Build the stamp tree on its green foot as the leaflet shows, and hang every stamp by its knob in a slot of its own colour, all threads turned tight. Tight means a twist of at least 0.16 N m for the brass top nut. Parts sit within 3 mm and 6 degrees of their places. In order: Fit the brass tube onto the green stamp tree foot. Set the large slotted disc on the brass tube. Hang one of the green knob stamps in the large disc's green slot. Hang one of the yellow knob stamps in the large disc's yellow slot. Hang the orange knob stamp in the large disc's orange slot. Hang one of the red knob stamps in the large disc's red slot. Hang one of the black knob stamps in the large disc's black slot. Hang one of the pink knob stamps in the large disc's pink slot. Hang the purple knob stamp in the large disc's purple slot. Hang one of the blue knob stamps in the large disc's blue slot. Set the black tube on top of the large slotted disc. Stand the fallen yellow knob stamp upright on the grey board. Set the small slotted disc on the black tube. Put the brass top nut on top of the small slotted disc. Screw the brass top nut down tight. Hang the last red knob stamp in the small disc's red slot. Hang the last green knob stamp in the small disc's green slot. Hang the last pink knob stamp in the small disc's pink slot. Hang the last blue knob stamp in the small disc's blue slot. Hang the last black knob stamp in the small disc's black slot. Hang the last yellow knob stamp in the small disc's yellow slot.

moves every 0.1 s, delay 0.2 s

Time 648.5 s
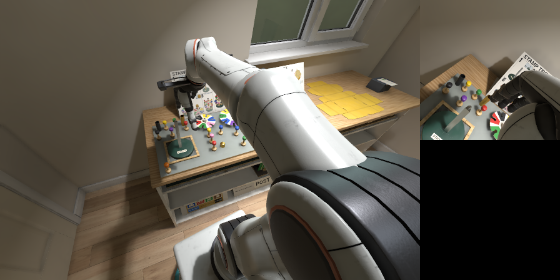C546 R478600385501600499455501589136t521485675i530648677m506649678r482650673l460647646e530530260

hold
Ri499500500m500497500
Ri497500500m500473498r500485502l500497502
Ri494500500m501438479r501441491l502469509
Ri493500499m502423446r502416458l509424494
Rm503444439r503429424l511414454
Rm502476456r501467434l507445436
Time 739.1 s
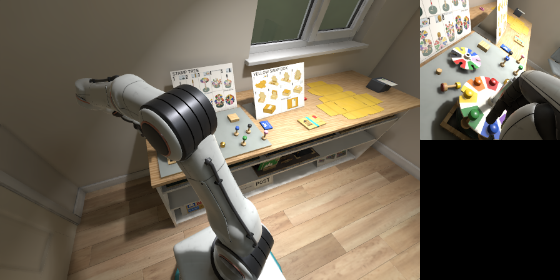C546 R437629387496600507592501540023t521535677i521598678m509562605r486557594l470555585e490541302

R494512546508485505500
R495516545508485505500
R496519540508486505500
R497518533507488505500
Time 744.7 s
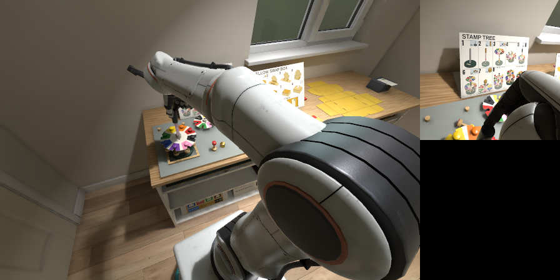C546 R463603394472595512538499593007t521546676i522586678m510563589r486561580l468560572e529529268

hold
hold
R500504500
R500511500
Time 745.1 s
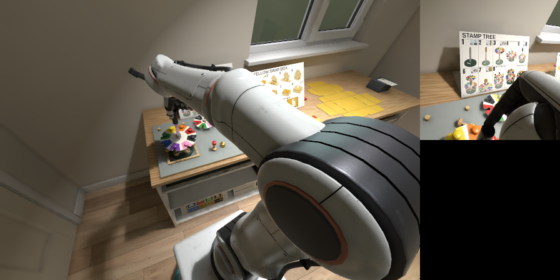C546 R463605394472595512538499593007t521546676i522586678m510563589r486561580l468560572e529529268

R500522500
R501530500
R501534500
R501531500
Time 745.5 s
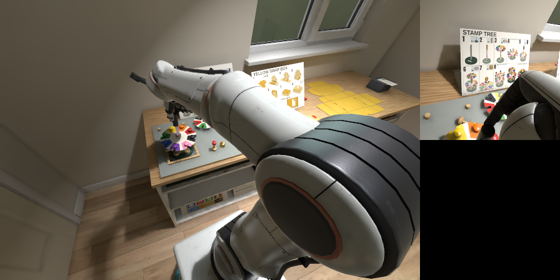C546 R463610394472595512538500593007t521546676i522586678m510563589r486561580l468560572e529529269

R501522499
R501512499t503513497i502487496
R501504500t501504499i501495499
R500501500t500499500i500501500
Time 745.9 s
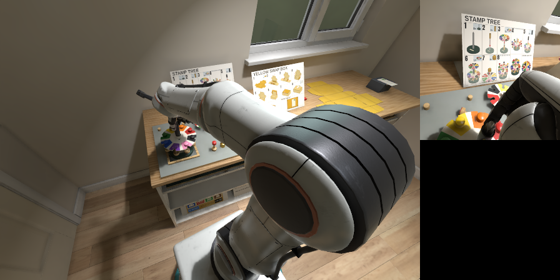C546 R463623394472595512538500593007t521546676i522586678m510563589r486561580l468560572e527529272

hold
Rt500499500i500502500
Rt500498500i500502500
Rt500494500i499506500m500499502r500499502l500499502
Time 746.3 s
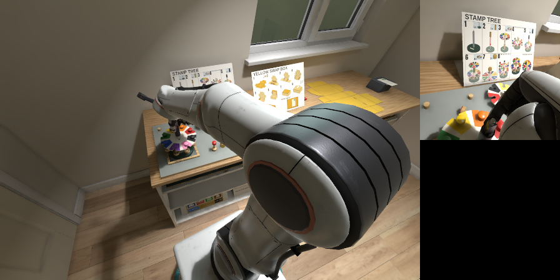C546 R463624394472595512538499593010t521544676i522588679m510563589r486561580l468560572e527529272

Rt500492500i499508500m500497505r500498506l500500504
Rt500494500m499499510r500498505l501498505
Ri500503499m499500507r500498509l502497508
Rm500500504l501498505
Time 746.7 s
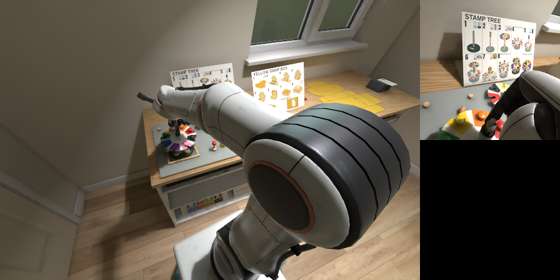C546 R463624394472595512538499593017t521539677i521594679m510562592r486560582l468559574e527529272

Ri500499500m500500503r500499507l500500504
Rm500500503r500500503l500500502
Rm500500503r500500502l501499503
Rm500500503r500500501
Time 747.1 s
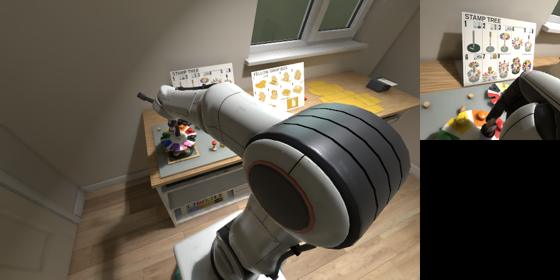C546 R463624394472595512538499593021t521536676i521597678m509561599r486557591l469557581e527529272

Rm500500503
Rm500500503
R502499500m500501503
R504494499
R506487497500500499500t501499500i500501499
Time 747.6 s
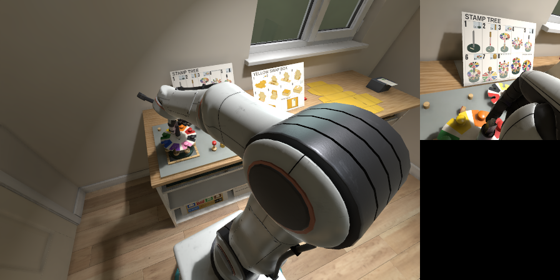C546 R463624394472595512538499593021t521536676i521597678m509561604r486557594l470556584e527529272

R506473497499499496500
R504460500497499492500t500499500i500501500
R498455509495499488500t500499500
R491456520494499484500
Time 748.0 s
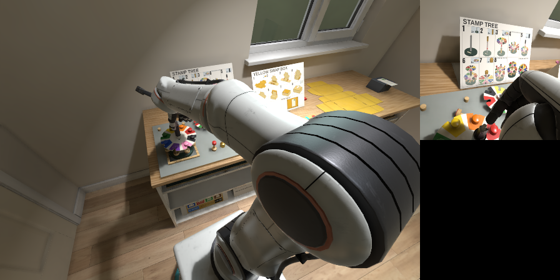C546 R465616393475596511537499593023t522535677i522598678m509562606r486557594l470556584e528529270

R485468532493499483500
R482480541493499485500
R482493544494499486500
R483499545495499487500
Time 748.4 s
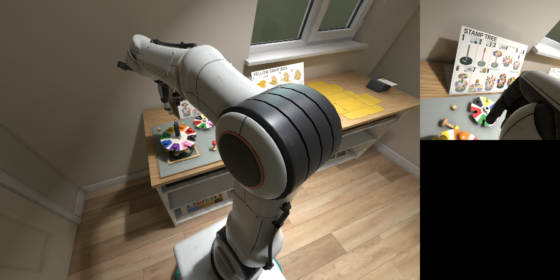C546 R462600403497600503536498593024t521535677i522598678m509562606r486557594l470556584e520529282

R484508542496499488500
R486518536496499487500
R487527531496498486500
R490539522495498486500
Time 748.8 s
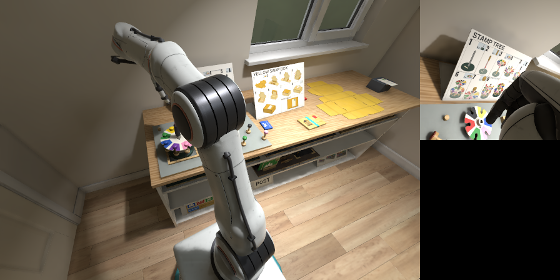C546 R456601421517598494535499594024t521535677i522598678m509562606r486557594l470556584e502538306

R493550513495499485500
R495555506496499486500
R497554502496499487500
R499551501496499488500
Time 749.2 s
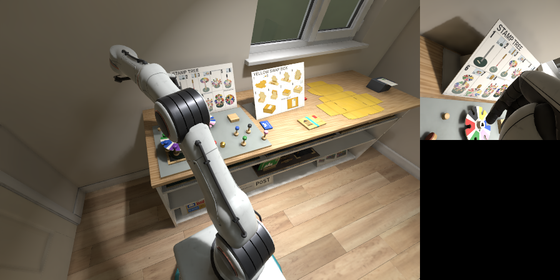C546 R453616429536592488533500594024t521535677i522598678m509562606r486557594l470556584e488552322

R499545501496499489500
R500532500497499492500
R500519499499499496500
R500507499
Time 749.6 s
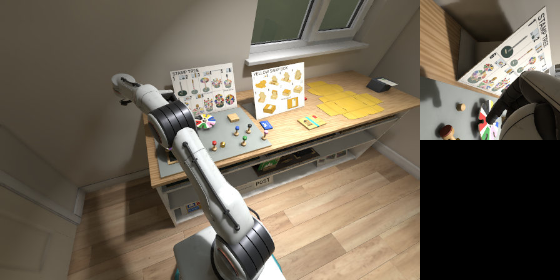C546 R453639429554582482531500595024t521535677i522598678m509562606r486557594l470556584e479565329

R500502499500500500500
hold
R501499500
R502499500
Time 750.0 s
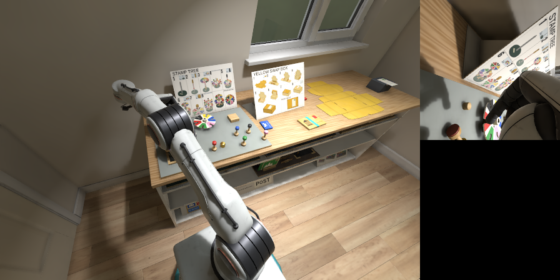C546 R452643429556580482531500595024t521535677i522598678m509562606r486557594l470556584e477568331

R502504500
R501510499
R501518499
R501522499
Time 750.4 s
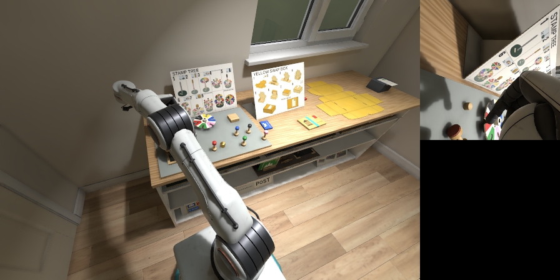C546 R452644429556581482531500595024t521535677i522598678m509562606r486557594l470556584e477569331

R502523500
R502520500
R501517499
R501515499t500503500i500497500
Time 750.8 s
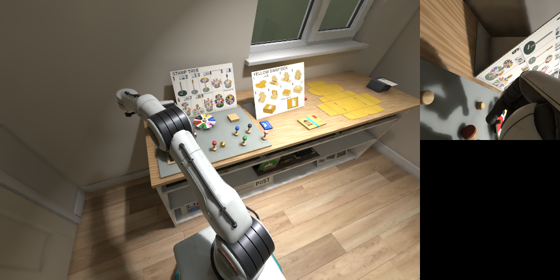C546 R453654429556580482531500595024t521535677i522598678m509562606r486557594l470556584e476571332

R501512500t500505500i500494500
R501510500
R501505500t500504500i500494500
Rt500504500i500494500
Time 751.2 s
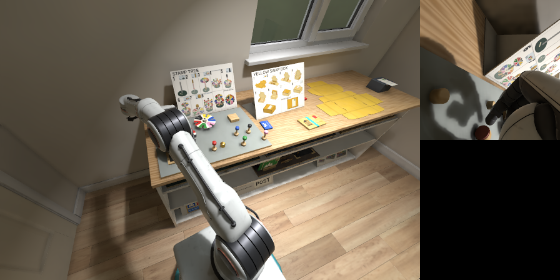C546 R453660429556580482531500595020t522537677i522596678m509562606r486557594l470556584e475573333

R501499499i500494500
Rt500504500i500494500
Rt500499500i500498499
Rt500506499i501492498m500500498r500500499l500500499
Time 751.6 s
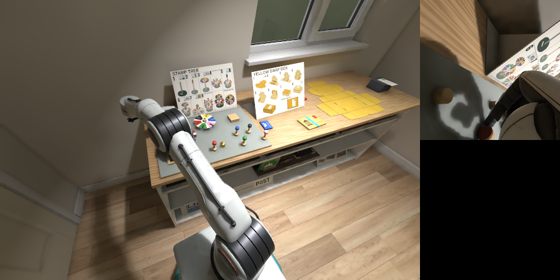C546 R453662429556581482531500595012t521542677i522589679m509562606r486557594l470556584e475574333

Rt501512497i502487496m500499495r500500496l500500496
Rt501511497i501491497l501501496
R501498500t501509498i501494498m500500495r500500496l501501496
R501492500m500500495r500500496l501501497
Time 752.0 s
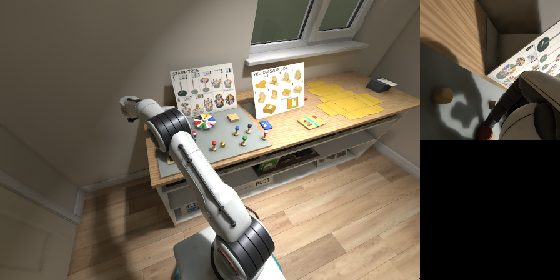C546 R453662429556581482531500595011t521542677i522586678m509562602r486557591l470556582e475574333

R501485499500499500500t501507498r500500496l501501497
R499479499500497500500m500500496r500501496l500501497
R497478500500494500500m500500496r500501496l500501497
R495484500500488500500
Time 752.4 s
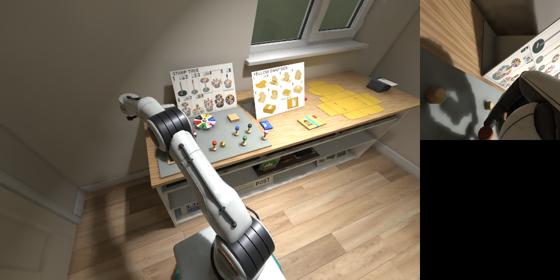C546 R453657429557581482530500595010t521542676i522587678m510562597r486557586l470557577e475572333

R493492500500484500500t501509498i501493498m500500496r499501496l500501497
R492498499500482500500t501510498i501491498m500501496l500501497
R492500500500481500500t501512497i502489497r499501497
R492500500500481501500t501514496i502487496m499502498r500502498
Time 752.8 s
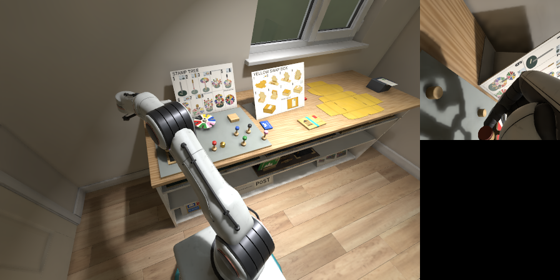C546 R450652430559580491514500599011t522542676i522587678m510562593r486558583l470558575e478565328

R492500499500481501500t501515496i502485495
R493500499501482501500t501516496i502484495r500502499
R493501500501481501500
R493501500500481501500
